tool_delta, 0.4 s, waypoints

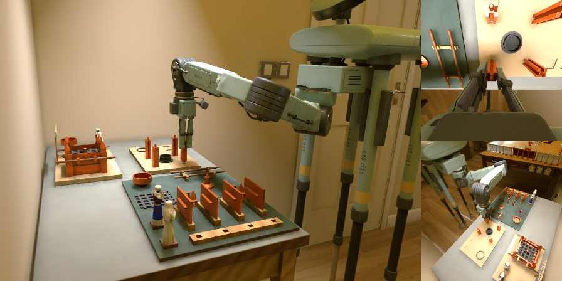R -82 288 1086, 0 100 0, -41 0 91, 17. Base. Camera 383, 1 25 97, 100 -3 0

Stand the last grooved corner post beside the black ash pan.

R500500512500500500491 B500501500
